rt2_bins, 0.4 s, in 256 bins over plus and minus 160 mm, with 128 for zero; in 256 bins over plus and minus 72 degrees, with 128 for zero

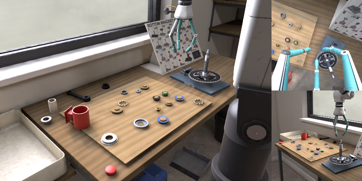R 281 -634 191, 0 0 -100, -57 -82 0, 49, tips 0 -32 199, 27 15 200, -27 15 199. Base. Camera 76 456 532, 33 -82 -46, -93 -37 0

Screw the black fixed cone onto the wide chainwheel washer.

0 162 146 115 128 128 156 183 128 128 128 128 128 128 128 128 128 128 128 128
